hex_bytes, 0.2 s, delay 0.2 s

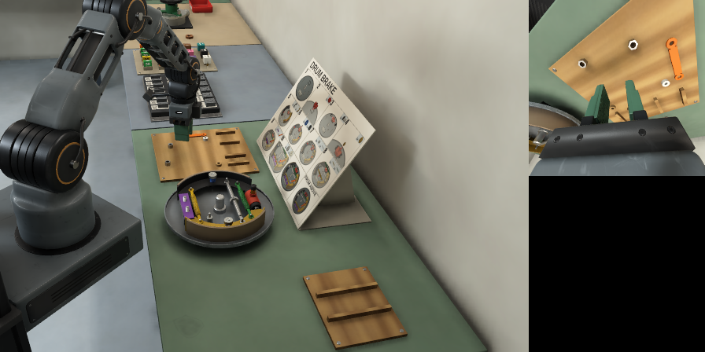R -175 734 1277, 0 100 -1, 11 1 99, 28. Base. Camera 807, 4 56 83, 100 -7 0

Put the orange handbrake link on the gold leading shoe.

81C9DC89E7F87EB638B29800800800
